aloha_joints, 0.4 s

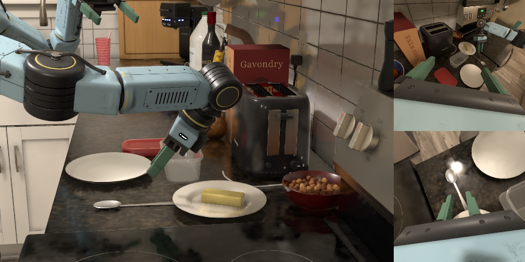R joints 70 33 -71 56 -83 115 -141, 462 -276 956, -56 20 -80, 25 97 6, 30. L joints 38 41 -6 139 -102 83 12, 390 149 1208, 53 -71 -46, -79 -61 2, 110. Torso joints 336. Camera 403 -1311 1329, 13 95 -28, 99 -13 0
[0.670, 0.724, -0.109, 2.423, -1.788, 1.452, 0.208, 1.00, 1.222, 0.584, -1.234, 0.979, -1.456, 2.006, -2.469, 0.27, 0.336]

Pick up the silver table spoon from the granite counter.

[0.672, 0.724, -0.110, 2.423, -1.787, 1.452, 0.209, 1.00, 1.293, 0.507, -1.404, 0.948, -1.516, 1.969, -2.653, 0.27, 0.336]
